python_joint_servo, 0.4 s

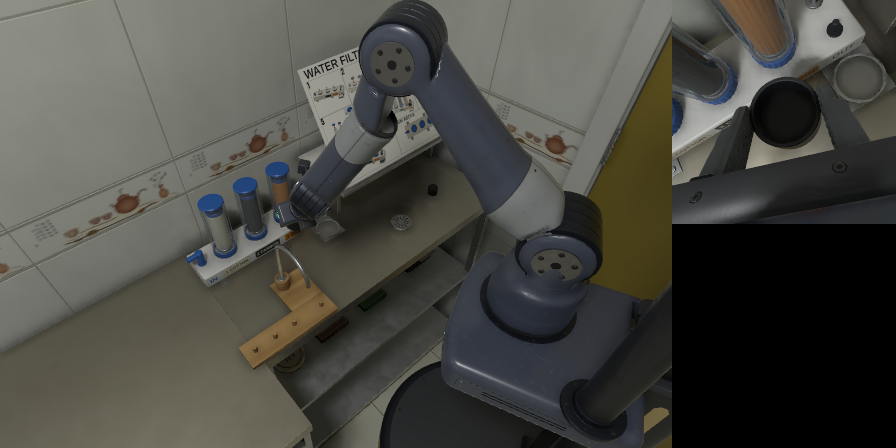R joints -4 51 97 -85 25 -58, 585 -56 904, 48 -39 -78, -64 -77 -1, 55. Torso joints 571. Base. Camera 141 544 1614, 35 -62 -71, -89 -46 -3
arm.servo_j([-0.075, 0.887, 1.691, -1.490, 0.443, -1.014])
arm.gripper.move(0.055)
torso.move(0.571)
base.move(0.000, 0.000, 0.000)

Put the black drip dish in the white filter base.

arm.servo_j([0.037, 1.033, 1.783, -2.192, 0.521, -0.384])
arm.gripper.move(0.047)
